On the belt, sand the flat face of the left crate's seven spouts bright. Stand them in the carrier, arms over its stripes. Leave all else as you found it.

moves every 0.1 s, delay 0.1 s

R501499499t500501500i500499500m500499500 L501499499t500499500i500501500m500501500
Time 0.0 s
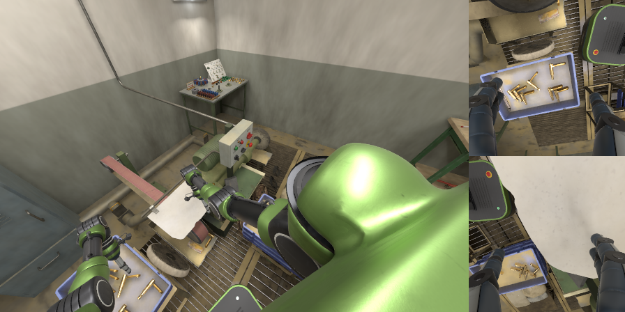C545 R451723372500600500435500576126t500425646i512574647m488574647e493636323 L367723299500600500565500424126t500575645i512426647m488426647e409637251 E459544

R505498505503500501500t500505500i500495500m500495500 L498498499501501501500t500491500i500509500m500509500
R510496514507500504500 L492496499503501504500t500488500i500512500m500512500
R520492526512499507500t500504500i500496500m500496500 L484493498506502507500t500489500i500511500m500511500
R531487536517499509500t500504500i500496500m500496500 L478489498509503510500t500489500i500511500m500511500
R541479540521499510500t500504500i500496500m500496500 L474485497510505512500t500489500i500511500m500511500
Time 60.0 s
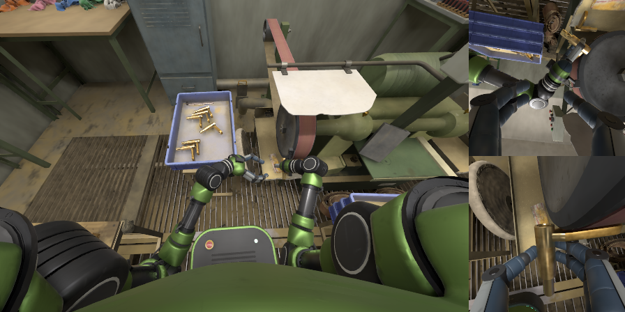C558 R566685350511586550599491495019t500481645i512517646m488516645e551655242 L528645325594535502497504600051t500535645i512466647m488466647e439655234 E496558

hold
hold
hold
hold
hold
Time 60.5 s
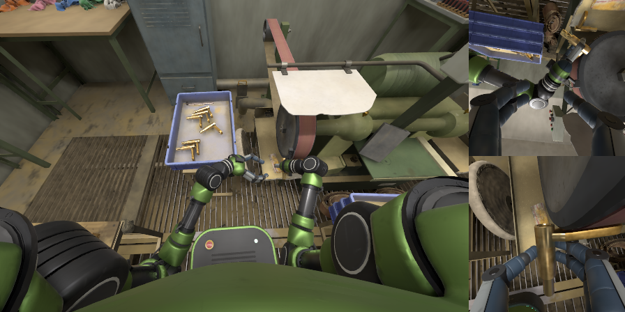C558 R566685350511586550599491495019t500481645i512517646m488516645e551655242 L528645325594535502497504600051t500535645i512466647m488466647e439655234 E496558

hold
hold
Rm500477489
hold
hold
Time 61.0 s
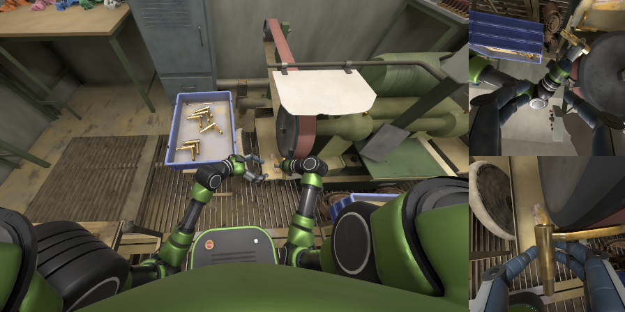C558 R566685350511586550599491495019t500481645i512517646m488516645e551655242 L528645325594535502497504600051t500535645i512466647m488466647e439655234 E496558

hold
hold
hold
hold
hold
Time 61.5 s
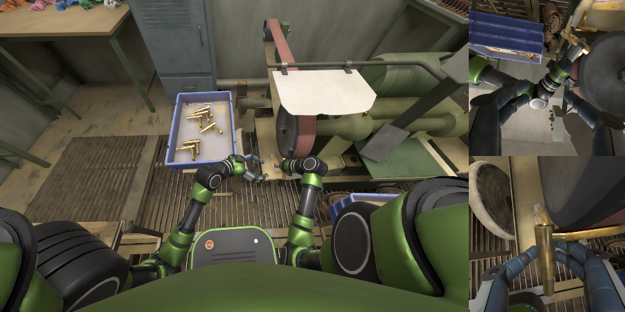C558 R566685350511586550599491495019t500481645i512517646m488516645e551655242 L528645325594535502497504600051t500535645i512466647m488466647e439655234 E496558

hold
hold
hold
hold
hold
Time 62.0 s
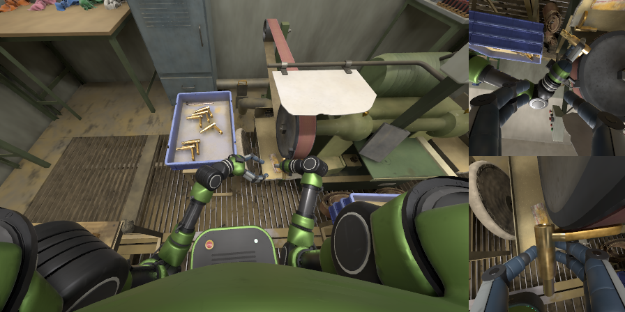C558 R566685350511586550599491495019t500481645i512517646m488516645e551655242 L528645325594535502497504600051t500535645i512466647m488466647e439655234 E496558

hold
hold
hold
hold
hold
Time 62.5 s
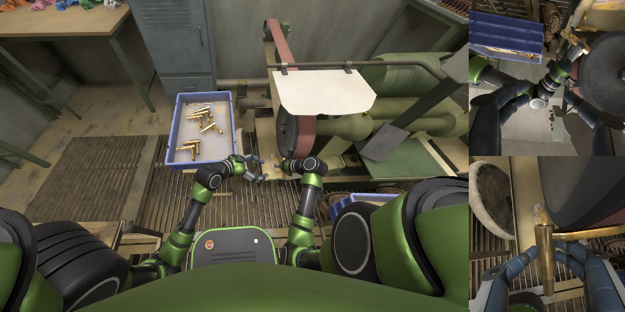C558 R566685350511586550599491495019t500481645i512517646m488516645e551655242 L528645325594535502497504600051t500535645i512466647m488466647e439655234 E496558

hold
hold
hold
hold
hold
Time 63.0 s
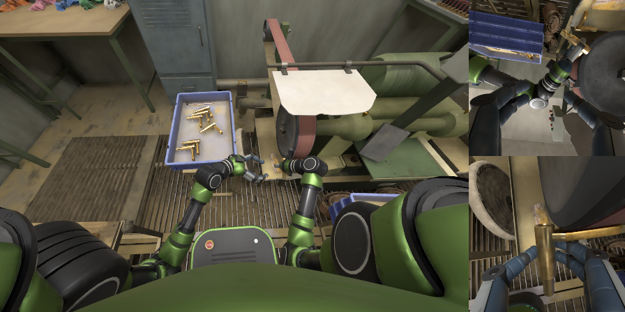C558 R566685350511586550599491495019t500481645i512517646m488516645e551655242 L528645325594535502497504600051t500535645i512466647m488466647e439655234 E496558

hold
hold
hold
hold
Rt500529486m500477490
